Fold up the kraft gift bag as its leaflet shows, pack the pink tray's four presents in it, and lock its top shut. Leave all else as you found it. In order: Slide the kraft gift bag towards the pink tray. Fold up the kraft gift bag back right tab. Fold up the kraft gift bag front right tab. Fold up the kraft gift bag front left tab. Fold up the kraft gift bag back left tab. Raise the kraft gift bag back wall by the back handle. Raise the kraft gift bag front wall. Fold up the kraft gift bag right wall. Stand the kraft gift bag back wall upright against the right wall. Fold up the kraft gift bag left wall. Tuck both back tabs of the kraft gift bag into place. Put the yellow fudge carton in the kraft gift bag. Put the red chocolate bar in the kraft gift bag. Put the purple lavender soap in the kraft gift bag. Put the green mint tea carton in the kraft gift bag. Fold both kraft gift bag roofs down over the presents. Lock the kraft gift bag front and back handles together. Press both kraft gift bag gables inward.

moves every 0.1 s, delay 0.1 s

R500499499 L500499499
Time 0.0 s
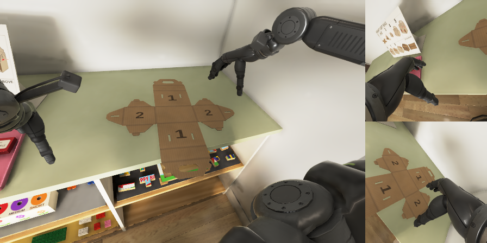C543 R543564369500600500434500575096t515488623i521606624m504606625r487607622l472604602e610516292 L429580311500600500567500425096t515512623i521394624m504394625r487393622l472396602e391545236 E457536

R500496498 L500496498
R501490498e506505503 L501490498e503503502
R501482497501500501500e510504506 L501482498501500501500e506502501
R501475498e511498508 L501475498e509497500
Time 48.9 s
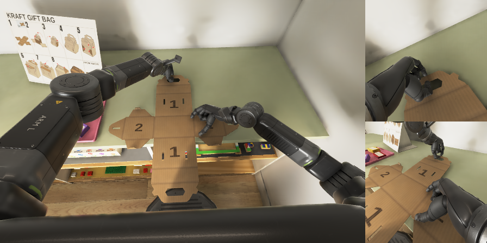C558 R514645338443580479464499593051t517501625i515590626m506544575r490541566l478539559e605608269 L487641408530595511504510401007t518470607i519440608m506456567r490460559l479461554e433572317 E498557

L499456484515500500500m500500497l500499498
Rt492505499i498497500 L500453479517500500500t500493495i500509495r499499498
R501510496t492506499i498498500 L502453474517500500500t500492494m500499498l500499499
L502454469518501501500i501509496r500499499l500499499
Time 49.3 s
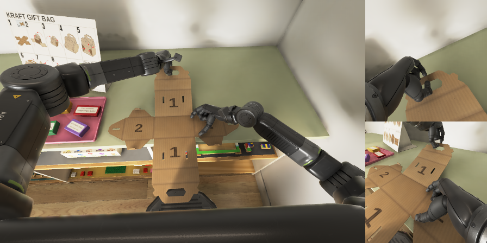C558 R514645338443580479464499593051t517501624i516590625m506544575r490541566l478539559e605607269 L487623402529590532504533406006t517469608i518441607m506456564r490459556l478459552e415567314 E498557

Ri497498500 L503458465518501501500m500499499r500498499e468501486
Rt492506500i497498500 L503462461517500501500e472502486
L503467457517500500500e476505486
L503472454517501501500e480509486
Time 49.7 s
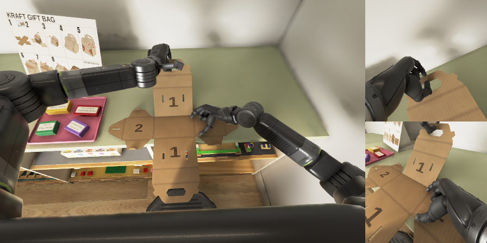C558 R514645338443580479464499593051t517501624i515591625m506544575r490541566l478539559e605607269 L487607391528581552504553415006t517469608i519441606m506455563r490457556l478459551e406567310 E498557

Ri497498500 L503478452517501501500i501507499l500499500e484512487
L503483450516500501500e488514488
L503489447517500501500e492517489
L503493448517500501500t501496498i501506498e494520489
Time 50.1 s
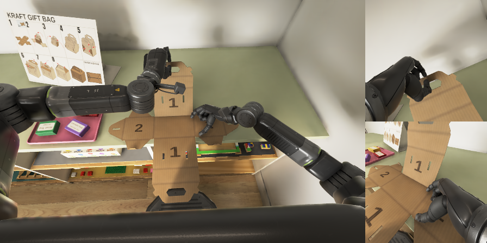C558 R514645338444580478464500593051t516502624i515592625m506544575r490541566l478539559e605607270 L488595370528563572503574433000t518463603i519445606m506455563r490457556l478458551e398573304 E498557

L502498464512500501500t501496500i501508498e498516493
L501500485i501507498
Rt493505501 Lt500496499i501507497
Ri498498500 L501503501t501494498i502508496
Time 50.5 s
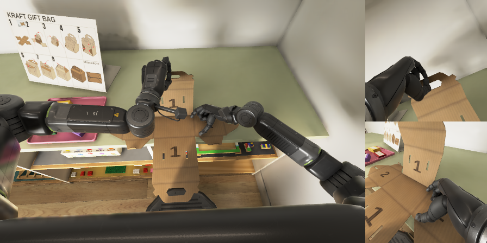C558 R514645338444580478464500593051t516502624i515592625m506544575r490541566l478539559e605607270 L488593360528555579503581442000t518462604i519447607m506455563r490457556l478458551e398576302 E498557

hold
Rt493504500 Li501509495
L500501501t499494497
R500500501500500500500 L500500501
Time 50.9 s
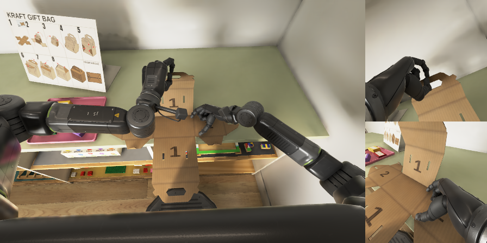C558 R514644338444580478464500593050t517502625i515591625m506544575r490541566l478539559e605607270 L489594360528556578503581441000t518461604i521447608m506455563r490457556l478458551e398577302 E498557

hold
hold
Rt496502499i501501500
Rt497502499
R500502499i502502500
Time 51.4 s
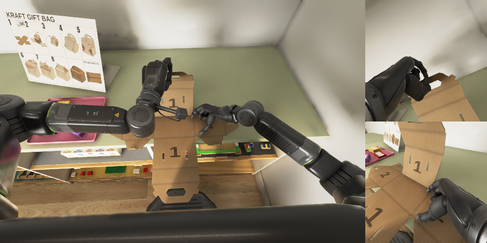C558 R514644338444579478464500593049t514503625i513590625m506544575r490541566l478539559e605607270 L489594360528556578503581441000t518461604i520448608m506455563r490457556l478458551e398576302 E498557

R501506498500500499500i501501500 L499500499
R501511497t498502500
L499500499
R500511496t497501500
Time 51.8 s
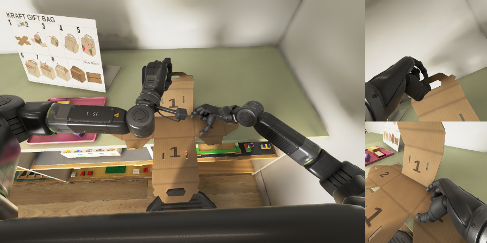C558 R515645339444580478463500593050t516503624i516592625m506544575r490541566l478539559e605607270 L488594360527556578503581441000t518461604i520448608m506455563r490457556l478458551e397576302 E498557

hold
Lt501495498i500509493
Ri498499500
Rt496500501 Le498507496
Ri497499500 Le497520489
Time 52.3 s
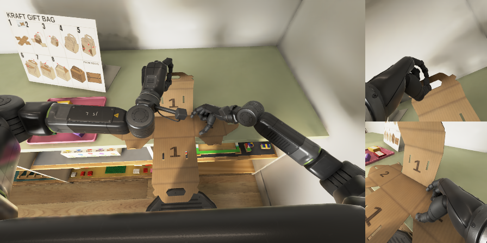C558 R515645339444580478463500593050t517503624i516592625m506544575r490541566l478539559e605607270 L488594360527556578503581441000t519462604i523447609m506455563r490457556l478458551e397576302 E498557

Rt495499501 Li499510492e498531483
Rt495499500 Le500535480
Ri497500500 L499499500e502536478
Rt495499499 Le504535477
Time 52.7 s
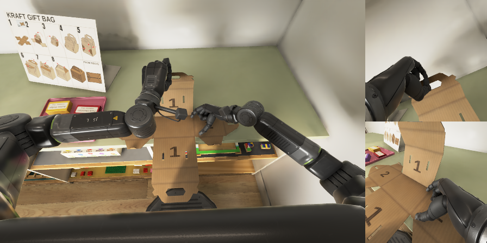C558 R515645339444580478463500593050t517503625i516592626m506544575r490541566l478539559e605607270 L488594360528556578503581441000t518462604i519448608m506455563r490457556l478458551e397590294 E498557

Le507534477
Rt495498499 Le510534476
Ri497500499 Le513534475
Le515532475
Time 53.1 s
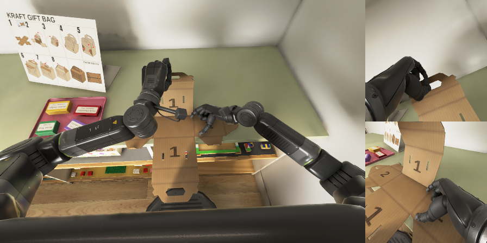C558 R515645339443579478463499593050t517503624i516592626m506544575r490541566l478539559e605607270 L488594360528556578502581441000t518462604i519448608m506455563r490457556l478458551e401604285 E498557

Le518532474
Rt494498500 Le521530474
Ri496499500 Lt501495498i502508494e523529474
Rt494497500 Lt501498499i501504497e518520481
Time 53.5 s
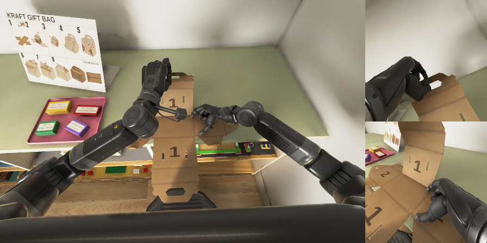C558 R514645339444579478463500593050t517503624i515592625m506544575r490541566l478539559e605607270 L488594360528556578502581441000t518462604i519448608m506455563r490457556l478458551e409616275 E498557

L498499501t500501500i500499500
Ri497499500 L496496500
L495493500t500502500i500498500
L490488498498501499500t500503500i500498500
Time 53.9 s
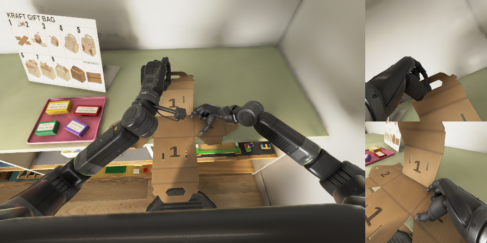C558 R514644339443579478463500593051t517502625i515591625m506544575r490541566l478539559e605607270 L488593360527556578503581441000t518462604i519447608m506455563r490457556l478458551e411618272 E498557

L484483496494502498500t500505500i500496499
Rt494497499 L481485495487503496500t499510502i498488500m500501505r500502504l501502503
L481493495479505494500t498514502i497483500m500501506r500501504l501503504
L481500495475506492500t497518504i497481500m500500506r500502507l500501504
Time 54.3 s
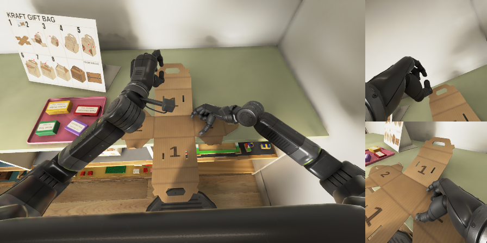C558 R515644339443580478463499593051t517502625i515591625m506544575r490541566l478539559e605607270 L481588357534566567504570429012t518473606i518435608m506456567r490458559l478460553e403611277 E498557

Rt495496499 L481502495474507492500t496516510i497482506m500500506r500501504l500501502
L482503495473507492500t498516515i498483515m500500505r500500504l500500502e473472509
L482503495473507492500t501518515i499483517m500501504r500500502e475471508
L482504495473506492500t501517509i500486510m500500502r500500502l500500502
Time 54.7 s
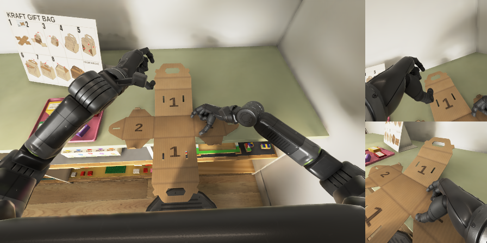C558 R515644339443580478463499593051t517502624i515591625m506544575r490541566l478539559e605607270 L474590354546581536502539408046t515494621i514411622m506456573r490459564l478460556e393601280 E498557

Ri498500499 L483504495474506492500t501510503r500500502
L483505494474507492500t499503500r500500502l501500502
Ri498501500 L482506491474507492500r500501501
L482511482476508491500r500501501
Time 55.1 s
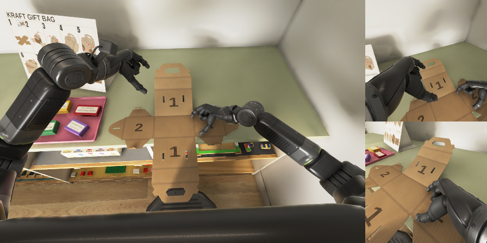C558 R515644339444580478463500593051t517501624i515591625m506544575r490541566l478539559e605607270 L467592350557582501496504400059t515503624i515403625m506456574r490459566l479460558e386593280 E498557

L482517471480508490500l500500501
Rt494497500 L485524461487508490500
L489527454495506491500
L492529450500505492500
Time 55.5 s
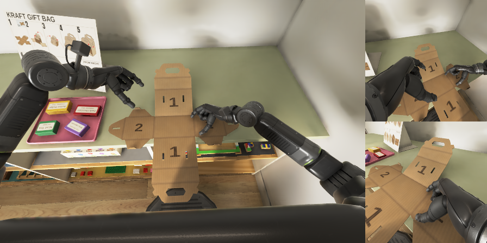C558 R515644339443579478464499593051t517502624i515591626m506544575r490541566l478539559e605607270 L462599337565573480486486402059t515503624i515403625m506456574r490460566l478460559e381593271 E498557

L493530449502505492500
R500511496 L494530450502505492500
L494529451502505492500
L494528453501505492500
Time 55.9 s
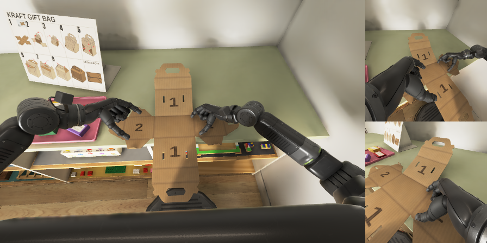C558 R515644339444580478463500593051t516502625i515591626m506544575r490541566l478539559e605607270 L458612314572565478477492403059t515504624i515403625m506456574r490460566l478460559e369587241 E498557

Ri499502499 L493528454501505493500e493478453
L494529454501504493500
Rt495495498 L495532454501504493500
L496536456501504493500
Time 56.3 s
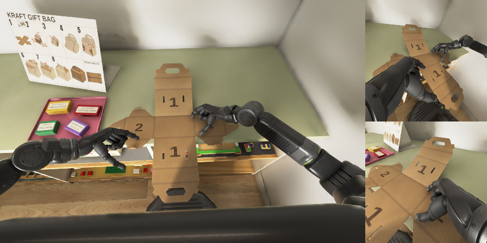C558 R515645339444580478463500593051t516502625i515592625m506544575r490541566l478539559e605607270 L456623295577558475471496404059t515504624i515403625m506456574r490460566l478460559e369582221 E498557

L499542461502504494500
L503546472501504496500
Rt495497500 L507550484501503498500
Rt495498500i499500500 L510552494500502499500
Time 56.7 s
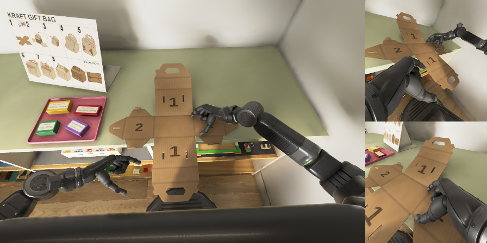C558 R515645339444580478464500593053t517500624i515593625m506544575r490541566l478539559e605607271 L456641283580553472467500406059t515504624i515403625m506456574r490460566l478460559e379593207 E498557

Rt495499500 L512554499
Rt495500500i499500501 L510543501
L505523501
Rt494501500 L501506501
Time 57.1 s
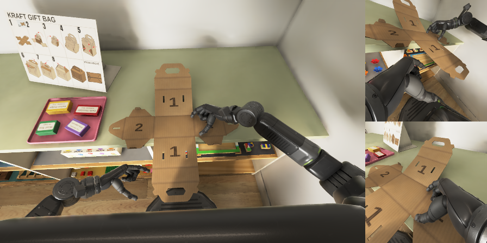C558 R515645339443580479464499593053t517501624i515592625m506544575r490541566l478539559e605607270 L460657282580552471466500406059t515504624i515403625m506456574r490460566l478460559e387603208 E498557

Ri498500500
Rt494501500
hold
Rt494502500
hold
Ri498499499 L499499502
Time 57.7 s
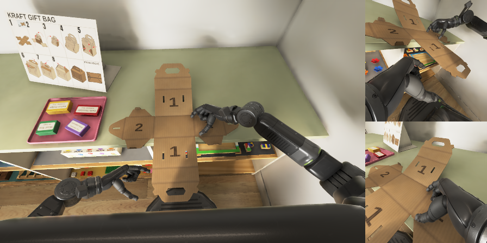C558 R515645339443580479464499593052t517501624i515592626m506544575r490541566l478539559e605607270 L460658282580553472466500406059t515504624i515403625m506456574r490460566l478460559e388603208 E498557

hold
Rt494502500
hold
Rt494503500
L502500501
Ri499498501 L512500502
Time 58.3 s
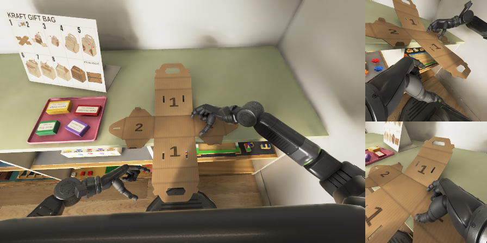C558 R515645339444580478464500593052t517501624i515593625m506544575r490541566l478539559e605607270 L460658283580553472466500406059t515504624i515403625m506456574r490460566l478460559e388603208 E498557

L523499503
Rt494504500 L527491501
Rt493504500i498497500 L524480500
L515467499500500501500
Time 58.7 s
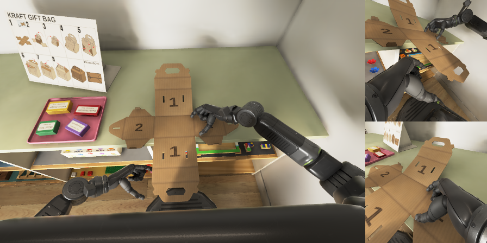C558 R515645339443580479464499593052t517501624i515593626m506544575r490541566l478539559e605607270 L468655283580553471466500406059t515504624i515403625m506456574r490460566l478460559e388605209 E498557

L508456501501499502500
L504450507501498502500i501500500
L503451514501498502500
Rt494505500 L503453523501497502500
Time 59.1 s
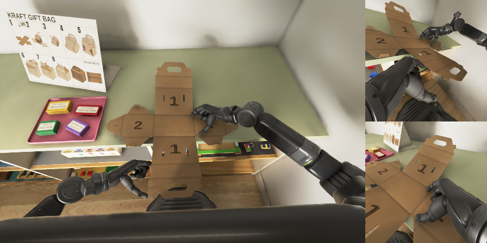C558 R515644339443580479464499593052t516501624i515592625m506544575r490541566l478539559e605608270 L472638284579555474468500405059t515504624i515404625m506456574r490460566l478460559e381598213 E498557

L503458529500497503500
L503464536500496503500
Ri499496501 L502470542501496503500
L502479547501494503500
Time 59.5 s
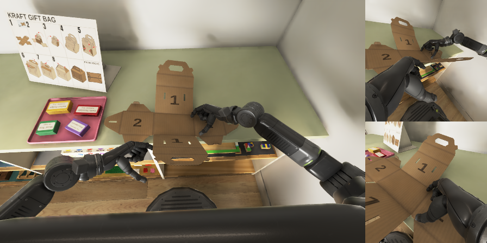C558 R515644339443579479464499593052t516501624i515592625m506544575r490541566l478539559e605608270 L473622296577559478472500404058t515504624i515404625m506456574r490460566l478460559e380602225 E498557

Rt494506501 L502488549500493503500i500498500
L502497550501492503500
L502506549501491504500i501498500
Rt493506500 L502515544501491505500
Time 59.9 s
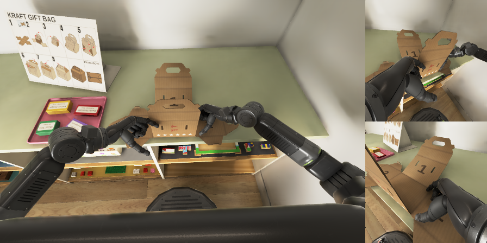C558 R515645339443580478464500593052t517501625i515592626m506544575r490541566l478539559e605607270 L474619315576563486482500402059t515504624i515403625m506456574r490460566l478460559e387611239 E498557

L502520539500492505500
L501523532500494504500
L500525528500495504500i499499500
Ri498496499 L500526525501497504500
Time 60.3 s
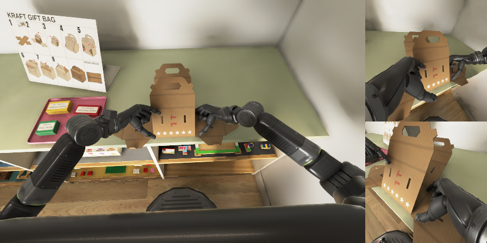C558 R515645339443579478464500593052t517501625i515592626m506544575r490541566l478539559e605607270 L474625329574567493491500400059t515504624i516403626m506456574r490460566l478460559e393616246 E498557

L500525523501497504500i499500500
L500516516
Ri498495500 L500507507
Rt492506499 L500501502
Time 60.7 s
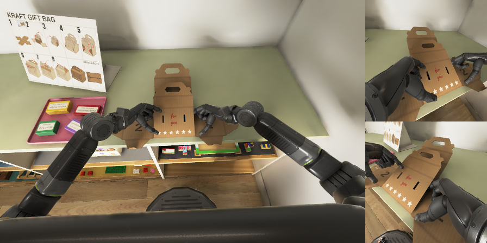C558 R515645339444579478464500593052t517501625i515592625m506544575r490541566l478539559e605607270 L474635337571570496494500400059t515504624i515403626m506456574r490460566l478460559e398619249 E498557

Li499499499
hold
Ri499494501 Li499500499
hold
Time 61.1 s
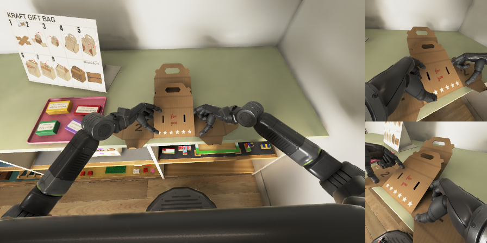C558 R514645339443579478464500593052t517501624i515593625m506544575r490541566l478539559e605607270 L474635338571571497495501400059t515504624i515403625m506456574r490460566l478460559e398619250 E498557

L498500501
Rt493507500i499494501 L489500501
Rt492507500 L477501501e487492493
Ri499493501 L469502504
Rt492507501 L470503509i500500501
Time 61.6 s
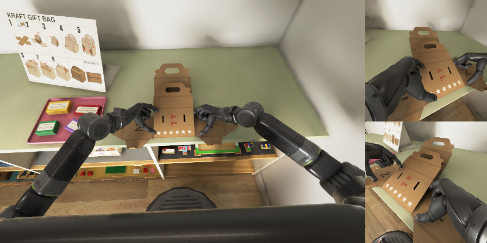C558 R514645339443579479464499593052t517501624i515593625m506544575r490541566l478539559e605607270 L469635337571571497495501400059t515504624i515403625m506456574r490460566l478460559e394616247 E498557

L478505522499501498500
L488508535500502496500
Rt492507500 L494510543500502496500
L496510545500502497500
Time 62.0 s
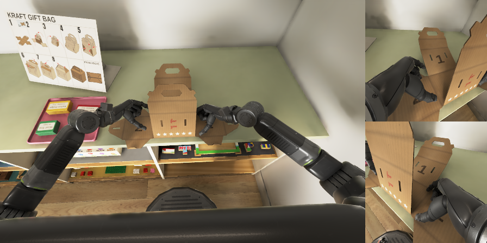C558 R515645339443580478464500593052t517501625i515592626m506544575r490541566l478539559e605607270 L461638347573568495493501400059t515504624i515403626m506456574r490460566l478460559e394614256 E498557

L496510544500502497500
L496510542500502497500
L497507529
Rt492508500 L499503513500500499500
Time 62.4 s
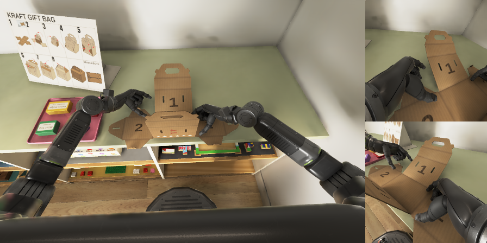C558 R515645339443579478464500593052t517501625i515592626m506544575r490541566l478539559e605607270 L460641364576564492489501401059t515504624i515403626m506456574r490460566l478460559e401614269 E498557

hold
hold
hold
hold
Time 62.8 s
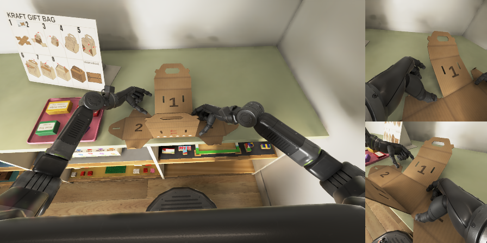C558 R515645339443579478464500593052t517501625i515592626m506544575r490541566l478539559e605607270 L460642365576564493490501401059t515504624i515403626m506456574r490460566l478460559e401614269 E498557

hold
Rt492509499 L500501500
hold
hold
Ri498493500
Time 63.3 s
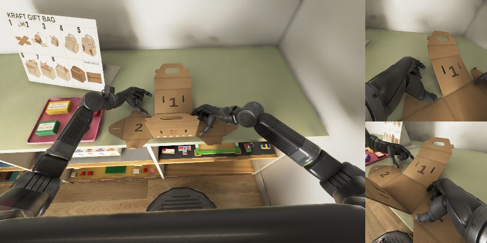C558 R515645339443579479464499593052t517501624i515592625m506544575r490541566l478539559e605607270 L460642365576564493490501401059t515504624i515403626m506456574r490460566l478460559e401614269 E498557

hold
L502500501
Rt491509500 L514501501
L527502501501500500500
L529499493505497500500
Rt492510501 L521493482510494500500
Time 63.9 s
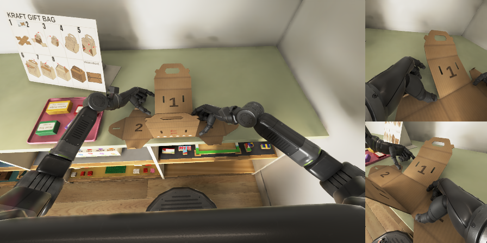C558 R515645339443579479464499593052t516501624i515592625m506544575r490541566l478539559e605607270 L465642365576564493490501401059t515504624i515403626m506456574r490460566l478460559e404615270 E498557

R501511497499500498500 L513491472513490500500
Ri499493501 L510491469514488501500
L511498467512486502500
L511503468511485502500
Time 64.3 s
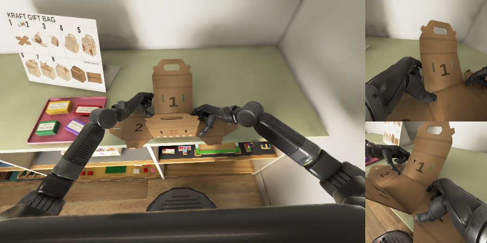C558 R515645339444580478464500593052t516501625i515592625m506544575r490541566l478539559e605607270 L472639355575564516504520402059t515504624i514402625m506456574r490460566l478460559e407623249 E498557

L508508477512489501500i501501500
R500511498 L505509486516494501500
Ri499492500 L502507493518498502500i501503500
L501506494518499502500t499500500i501503500
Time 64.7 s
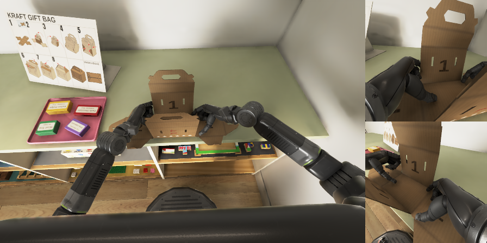C558 R514645339444580478464500593051t516502625i515592626m506544575r490541566l478539559e605607270 L474640347571559539517539409058t517503624i515402625m506456574r490460566l478460559e413627235 E498557

R500511498 L502505497512500501500t496502500
Rt492509499 L502506499505500501500t493503499i501501500
Lt491505499
Lt490506499i501500501
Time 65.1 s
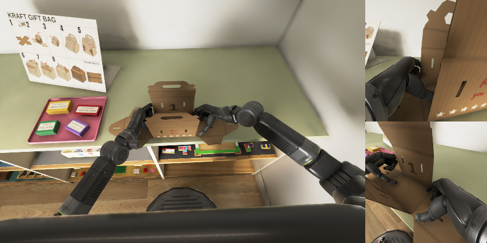C558 R515645339444580478464500593051t516502625i515591625m506544575r490541566l478539559e605607270 L474640346570554547517551416054t521499625i515404625m506456574r490460566l478460559e411626233 E498557

Lt489507499
R500505498t492505500i498497501 L501508502t488507498i501500501
R500493498t492503500i498500501 L501509502t488508497
R502481495499501500500t493501500i499501501 L502510502t490508498
